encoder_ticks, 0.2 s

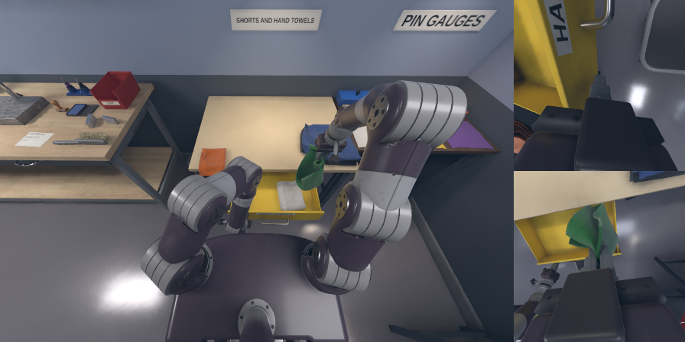R joints 13 25 -1 112 7 36 -18, 460 -264 1034, 14 4 -99, 1 -100 -4, 10. L joints -35 48 58 98 11 -46 -78, 292 62 714, 37 -10 -92, -90 22 -38, 0. Torso joints 730. Base. Head 0 56. Camera 13 -1 1593, 56 0 -83, 0 -100 0
2193,2335,2034,3324,2123,2463,1843,10,1647,2594,2707,3166,2172,1526,1162,0,730,0,0,2048,2049,2686

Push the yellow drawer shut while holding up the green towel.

2191,2336,2034,3323,2116,2462,1850,5,1683,2606,2695,3142,2162,1526,1126,0,730,0,0,2048,2049,2686
